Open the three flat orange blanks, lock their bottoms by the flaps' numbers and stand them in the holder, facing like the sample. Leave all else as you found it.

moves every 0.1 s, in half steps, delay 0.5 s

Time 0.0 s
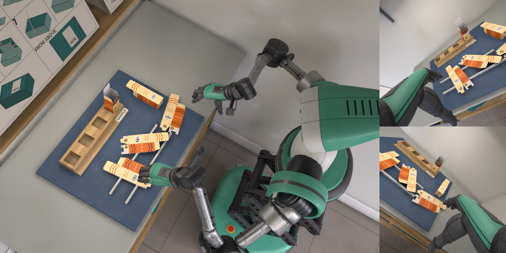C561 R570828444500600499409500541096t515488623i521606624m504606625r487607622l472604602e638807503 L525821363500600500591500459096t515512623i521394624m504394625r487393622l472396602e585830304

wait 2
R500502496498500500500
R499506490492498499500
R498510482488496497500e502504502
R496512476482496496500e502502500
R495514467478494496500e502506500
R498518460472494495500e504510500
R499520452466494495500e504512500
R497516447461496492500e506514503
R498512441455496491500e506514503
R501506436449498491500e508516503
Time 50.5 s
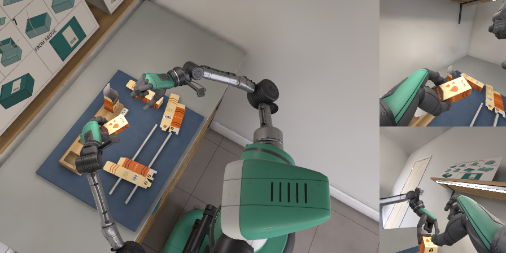C561 R504780416441563450433427487040t516506623i516579609m506544575r490540566l478539559e623804449 L477811404535584543555519418037t516479624i523427626m506427625r490457556l478458551e503818296

R536548564505516472500l500500501 L495526534492518559500
R536550564505516474500 L495526532492518557500e501492510
R536550562505516474500t500500498 L495524530490520557500
R536550560505516472500 L493522525490520557500
R536550558507516473500 L496522524490522555500
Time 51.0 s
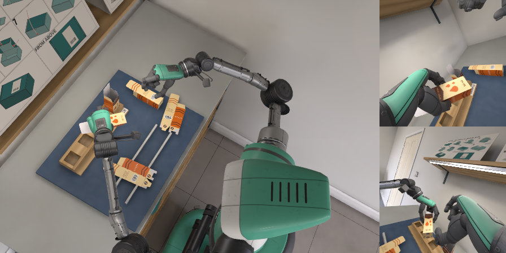C561 R512791432450576459418443494028t516516616i516575606m507544573r490540566l479539559e632800448 L474819414496594535531534411037t516479624i523427626m506427625r490457556l478458551e505817301

R536552556507516475500 L496522522490522555500
R535552554505518474500 L494520519488524555500
R535552550505518472500 L494518517488524555500
R535550548505518474500 L494518517489524553500
R534550544507516475500 L494518516489526553500
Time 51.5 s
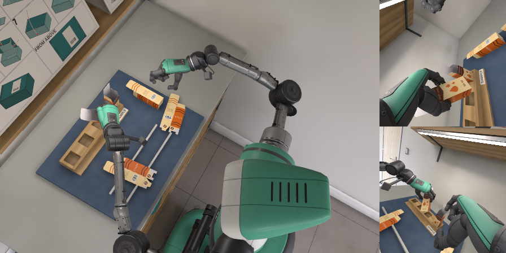C561 R522804449465588468407464505031t515516607i516579608m506544574r490540566l479539560e639797446 L471825422455583532495534406037t516479624i523427626m506427625r490457556l478458551e506815304

R532550539506516477500 L495518512489526551500
R531548533503510486500 L493518509492518537500
R527544527 L493520507496510520500
R520532518 L495514506499504508500
R511518511 L500510502500502502500
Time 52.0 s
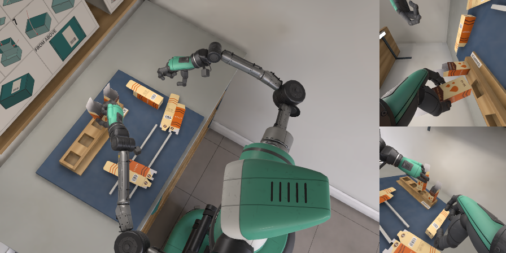C561 R533820464484596477403488521030t515516607i516579608m506544574r490540566l479539560e643796445 L468830428425553539460510409037t516479624i523427626m506427625r490457556l478458551e506814305

R506508503 L500504500
R502502500
hold
hold
hold
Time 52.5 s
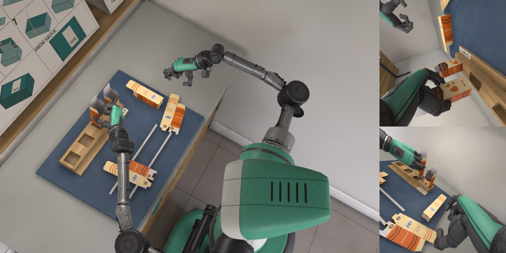C561 R540830470488597479403494525030t515516607i516579608m506544574r490540566l479539560e646794443 L467833430420540544451498413037t516479624i523427626m506427625r490457556l478458551e506815305

hold
hold
hold
L502498500
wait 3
L500506500
L500512498
L500514498500498498500
L500512498
L500514500
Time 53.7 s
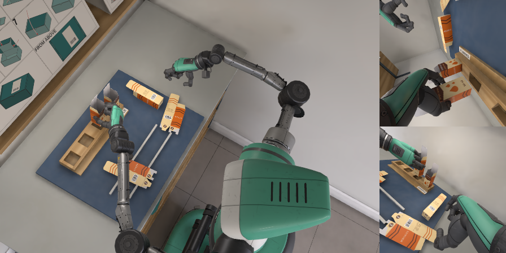C561 R540830470488597479403494525030t515516607i516579608m506544574r490540566l479539560e646794443 L467833430420541545451498413037t516479624i523427626m506427625r490457556l478458551e506815305

L500516500
L500520500
L502522500
L502524498
L500524498
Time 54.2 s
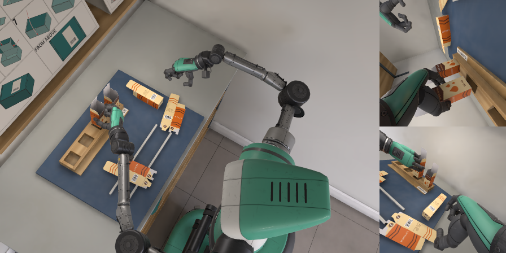C561 R540830470488597479403494525030t515516607i516579608m506544574r490540566l479539560e646794443 L467837430420541544451499413037t516479624i523427626m506427625r490457556l478458551e507817305

L498520500
L500512500
L500506500
Lt500486497
hold
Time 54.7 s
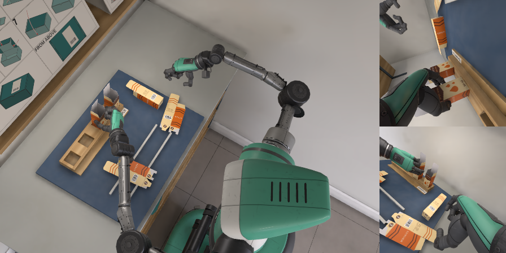C561 R540830470488597479403494525030t515516607i516579608m506544574r490540566l479539560e646794443 L467842430420541544451499413037t516479624i523427626m506427625r490457556l478458551e508819306

hold
hold
hold
Lt500493499i500504499m500504499
Lt501500500i500501500m500501500
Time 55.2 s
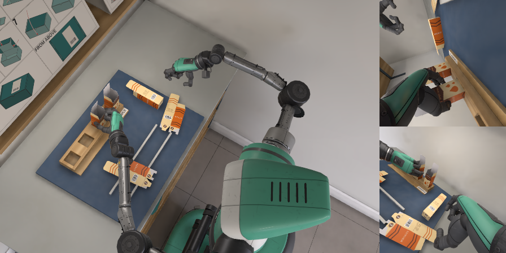C561 R540830470488597479403494525030t515516607i516579608m506544574r490540566l479539560e646794443 L467845430420541544451499413037t515479624i523427626m506427625r490457556l478458551e508821306

Lt500501500i500499500m500499500
Lt500501500i500498500m500498500
Lt500501500i500497500m500497500
Lt500502500i500497500m500497500
Lt500507500i500493500m500493500r500502503l501502502
Lr500501503l501503503
Lr500502507l500501505
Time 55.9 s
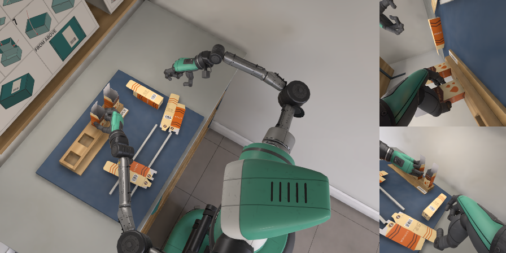C561 R540830470488597479403494525030t515516607i516579608m506544574r490540566l479539560e646794443 L467845430420541544451499413040t515481624i524426626m506426625r490457556l478458551e508821306

Lr500501505l500500504
Lr500500504l501501503
Lr500500502l501501503
R500496500 L511494493r500500502
L530484483
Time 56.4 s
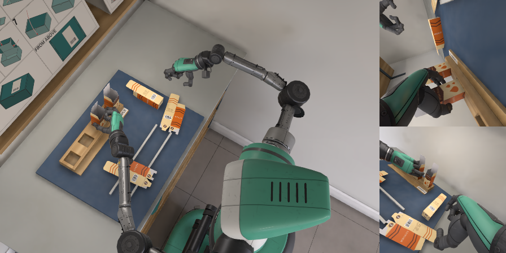C561 R540830470488597479403494525030t515516607i516579608m506544574r490540566l479539560e646794443 L467845430420541544451499413054t515487625i524418626m506418625r490458559l479461554e508821306

R500496500 L539470472495500508500r500501501l500499501
L534456465490502521500e481482466
R502500500 L514452465482504534500
R502504500 L494462465477506546500
R500508500500500498500 L481470468473506551500
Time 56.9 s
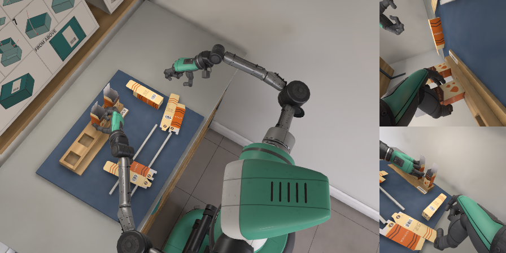C561 R540830470488597479403494525030t515516607i516579608m506544574r490540566l479539560e646794443 L468844429420541544451499413056t515488624i524418626m506418625r490459565l479462559e508822304

R500508500 L477470468470506553500
R500508500 L475466465470506553500
R500510500 L476466463471506551500
R500512498 L476466463471504551500
R500514498 L476466461470502553500
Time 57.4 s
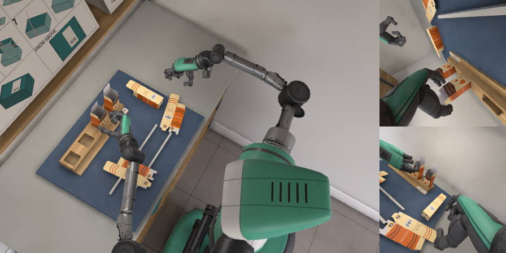C561 R540830470488597479403494525030t515516607i516579608m506544574r490540566l479539560e646794443 L472833420412524542452473416056t515488624i524418626m506418625r490460566l479461560e503815296

R500516500 L478466462470502553500
R500516500 L480464462469502551500
R502518500 L480462462469502551500
R502518500 L480462462469500551500
R500520500 L482462462469498551500
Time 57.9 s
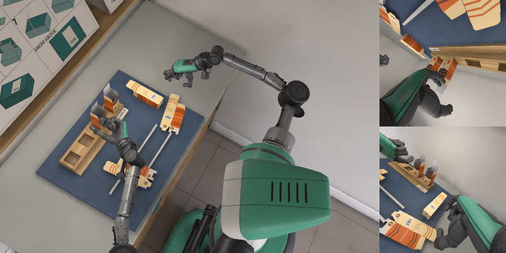C561 R540833470489597479403495525030t515516607i516579608m506544574r490540566l479539560e646794443 L466825412410495544469437429056t515488624i524418626m506418625r490460566l479461560e500806292

R500520500 L488462465469498551500
R500520500 L488462465467496551500e502458482
R500520500 L490462465467494551500e504458484
R500522500 L493460467467492551500e505458486
R500520500 L497458468467492549500
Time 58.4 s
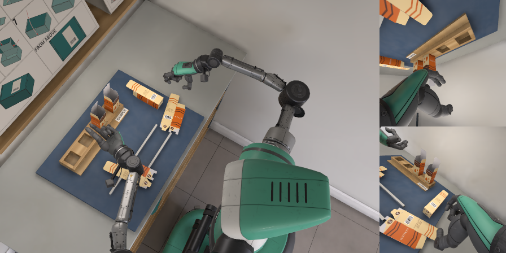C561 R540838470489597479403495525030t515516607i516579608m506544574r490540566l479539560e646794443 L461813401422465552508412453056t515488624i524418626m506418625r490460566l479461560e499794285

R502522500 L501460470467490549500
R502520500 L505460472467490549500
R500520500 L508458477467488549500
R500520500 L514456479467486549500
R500520500 L518458482467484549500
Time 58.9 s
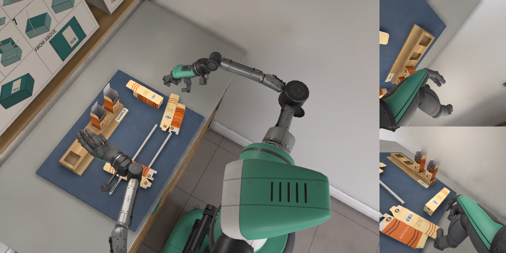C561 R540844470489597479403495525030t515516607i516579608m506544574r490540566l479539560e646794443 L459802392440450562551416481056t515488624i524418626m506418625r490460566l479461560e500784281

R500518500 L524458484467482547500e517454510
R500516500 L529458491472484539500
R502516500 L538464502479488530500
R502512500 L533476507488492517500
R500508500 L525486511
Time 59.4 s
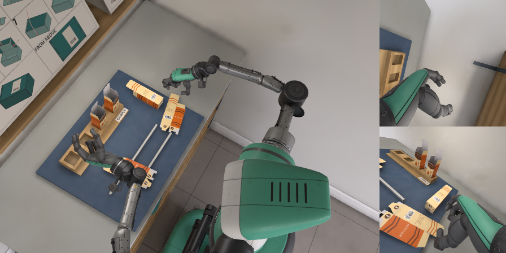C561 R540849471489597479403495525030t515516607i516579608m506544574r490540566l479539560e646795443 L462792386456448573583445511056t515488624i524418626m506418625r490460566l479461560e502775280

L513492507
hold
hold
hold
hold
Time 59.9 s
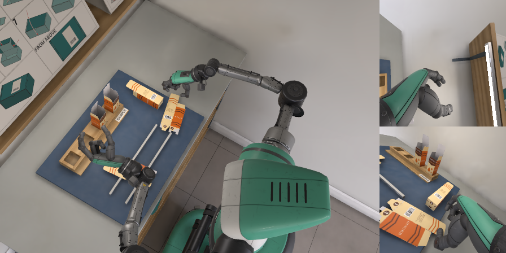C561 R540853471489597479403495525030t515516607i516579608m506544574r490540566l479539560e646795444 L469784386462451578592473528056t515488624i524418626m506418625r490460566l479461560e505767283

hold
R504518502502500502500t500501500i500499500
R506536505504502504500t501504500i501496499m500500499r500500498l500500499
R506544505504502504500t500501500i500499500m500499500r500500499l501500500
R504540502504502502500t501504499i501495499m500500499r500500499l500500499 L500500500500500502500
R502536500502502502500t500499499i500501500m500500501r500500501l500500501
R500532498
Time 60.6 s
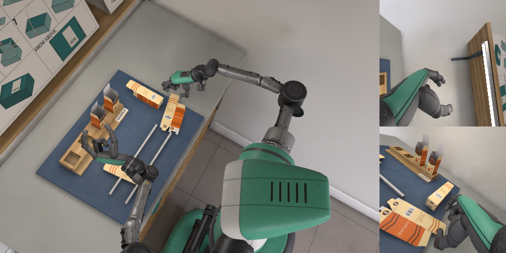C561 R540853471489597479403495525030t515516607i516579608m506544574r490540566l479539560e645795444 L471783387461451578592473529056t515488624i524418626m506418625r490460566l479461560e506767284

R500522498t500498500
R500514498
R500508500
hold
hold
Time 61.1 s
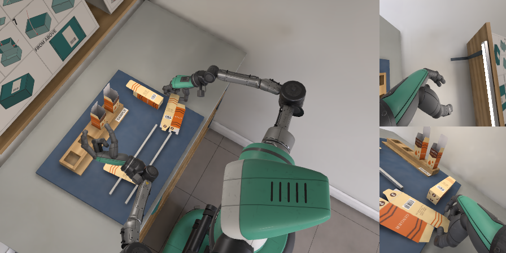C561 R541863472486597482404491526025t516519607i517575607m506543574r490540565l479539559e645796444 L471783387462451578592474529056t515488624i524418626m506418625r490460566l479461560e506767285

hold
hold
R500502500t500505500i500495501
R500504498t501511500i501489501
Rt501511500i501488501
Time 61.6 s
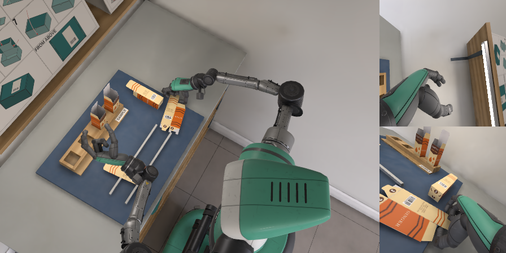C561 R541867471486597482404491526028t516517607i516577607m506543575r490540566l479539560e645797444 L471783386462451578592474529056t515488624i524418626m506418625r490460566l479461560e506767285

Rt501499500i500500499m500500499r500500499l500500499
Rm500500498l500500498
Rt501497499r500500498
Rt501500500i500499501m500500498
Ri500499501
Rt501501500
hold
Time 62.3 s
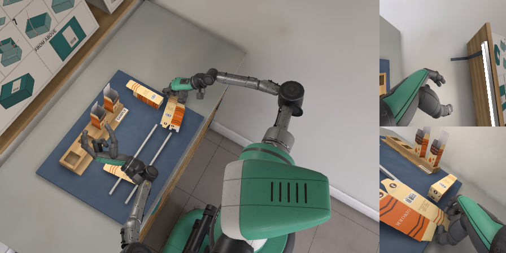C561 R540867472485597482404490526019t515524607i517572608m506543575r490540566l478539560e645797444 L471783386462451578592474529056t515488624i524418626m506418625r490460566l479461560e506767285

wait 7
R500502498
R500500498
hold
R500498498
hold
R500496498
hold
R500494500
hold
hold
hold
hold
